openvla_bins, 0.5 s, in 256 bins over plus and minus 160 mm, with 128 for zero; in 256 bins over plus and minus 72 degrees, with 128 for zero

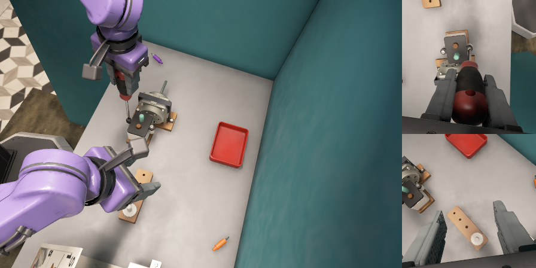R -112 75 579, 34 6 94, 64 72 -27, 60. L -163 -110 662, -14 45 88, -83 -53 15, 32. Camera 788, 13 -45 -88

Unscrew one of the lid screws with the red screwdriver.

128 128 128 128 128 128 163 129 129 125 117 165 199 3
